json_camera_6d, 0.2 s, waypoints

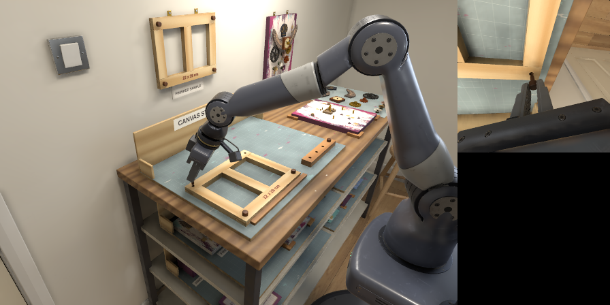R -100 63 816, -39 74 55, -26 49 -84, 13. Base. Camera 535, 1 -86 -50
{"arm": {"position": [-0.100, 0.063, 0.816], "rotation": [0.886, 0.463, -0.003, -0.257, 0.486, -0.836], "gripper": 0.013}, "base": [0.000, 0.000, 0.000]}

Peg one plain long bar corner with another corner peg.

{"arm": {"position": [-0.100, 0.073, 0.822], "rotation": [0.887, 0.463, -0.003, -0.257, 0.486, -0.836], "gripper": 0.007}, "base": [0.000, 0.000, 0.000]}
